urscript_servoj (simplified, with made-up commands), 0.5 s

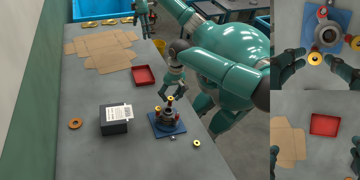R joints 150 87 -84 107 126 -109 -33, 400 -259 272, 0 0 -100, 0 100 0, 126, tips 0 -75 146, 12 74 147, -12 74 147. L joints 138 63 -88 116 -65 84 77, 416 91 123, 1 1 -100, 100 -5 1, 32, tips 0 25 146, 12 -24 147, -12 -24 146. Torso joints 386. Base. Camera 772 549 715, -27 -66 -70, -92 40 -1
right: servoj([2.6155, 1.5262, -1.4699, 1.8759, 2.1935, -1.9071, -0.5721])
right: rq_move(0)
right: set_thumb([0.000, -0.075, 0.146])
right: set_index([0.012, 0.074, 0.147])
right: set_middle([-0.012, 0.074, 0.147])
left: servoj([2.4101, 1.0967, -1.5421, 2.0242, -1.1359, 1.4634, 1.3471])
left: rq_move(189)
left: set_thumb([0.000, 0.025, 0.146])
left: set_index([0.012, -0.024, 0.147])
left: set_middle([-0.012, -0.024, 0.146])
set_torso([0.386])
set_base([0.000, 0.000, 0.0000])

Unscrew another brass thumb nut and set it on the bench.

right: servoj([2.6140, 1.5264, -1.4707, 1.8769, 2.1931, -1.9055, -0.5722])
left: servoj([2.3005, 1.0823, -1.4028, 2.0277, -1.1859, 1.5438, 0.2051])
left: rq_move(187)
left: set_thumb([0.000, 0.026, 0.145])
left: set_middle([-0.012, -0.025, 0.146])
set_base([0.000, 0.000, -0.0001])
